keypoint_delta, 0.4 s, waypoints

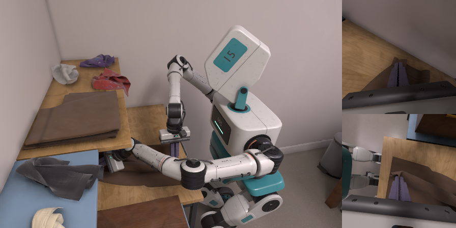R 35 743 728, 3 99 -12, -97 0 -24, 4. L -351 779 702, -81 59 3, -41 -60 69, 2. Base. Camera 1575, 1 55 83, 100 -3 0

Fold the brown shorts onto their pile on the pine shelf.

R514531483496501503505501506 L500499498501503496497498503 B500500500
